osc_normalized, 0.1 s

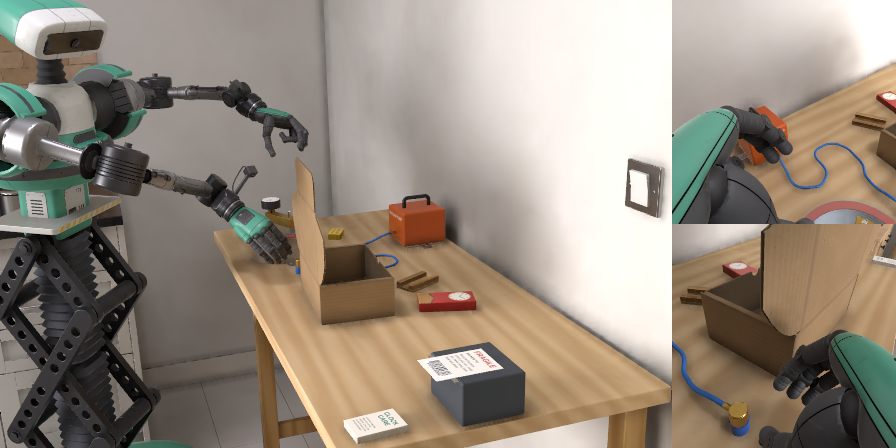R 520 81 66, 46 31 -83, 70 -70 13, 33, tips 15 23 124, 21 71 125, 4 72 125, -12 72 122, -28 75 110. L 460 317 263, 32 -48 -82, -94 -27 -21, 59, tips 15 -10 124, 23 -84 125, 6 -84 125, -10 -40 66, -21 -39 59. Base. Camera 1157 -1575 659, -28 92 -29, 96 28 -4

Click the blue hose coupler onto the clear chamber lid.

[0.039, 0.034, -0.050, 0.000, 0.000, 0.000, 0.27, 0.000, 0.000, 0.000, 0.000, 0.000, 0.000, 0.000, 0.000, 0.000, 0.000, 0.000, 0.000, 0.000, 0.000, 0.000, 0.000, 0.000, 0.000, 0.000, 0.000, 0.000, -0.24, 0.000, 0.000, 0.000, 0.000, 0.000, 0.000, 0.000, 0.000, 0.000, 0.000, 0.000, 0.000, 0.000, 0.000, 0.000, 0.000, 0.000, 0.000]
